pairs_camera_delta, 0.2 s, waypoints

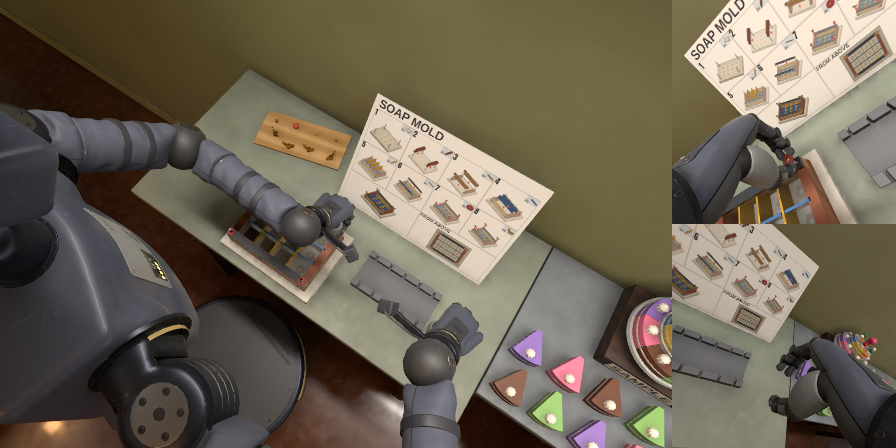R 200 202 843, -1 38 92, 75 -61 26, 36, tips 15 21 125, 24 72 126, 6 72 126, -10 40 66, -21 39 59. L 7 9 1021, -1 38 93, -58 75 -31, 9, tips 15 -34 124, 23 -57 126, 6 -58 125, -10 -42 56, -22 -42 51. Base. Camera 1054, 1 -38 -93

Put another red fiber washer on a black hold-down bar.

R: position x=+0 y=-1 z=+0 rotation rx=+0.1 ry=+0.2 rz=+0.3 grip=-1 thumb thumb_x=+0 thumb_y=+0 thumb_z=+0 index index_x=+0 index_y=+0 index_z=+0 middle middle_x=+0 middle_y=+0 middle_z=+0 ring ring_x=+0 ring_y=-1 ring_z=-1 little little_x=+0 little_y=+0 little_z=-1 | L: position x=+0 y=+1 z=+2 grip=-9 thumb thumb_x=+1 thumb_y=-11 thumb_z=-3 index index_x=-1 index_y=+7 index_z=-2 middle middle_x=+0 middle_y=+4 middle_z=-2 ring ring_x=+1 ring_y=+0 ring_z=+1 little little_x=+1 little_y=+1 little_z=+1 | base forward=+0 left=+0 turn_left=+0.0
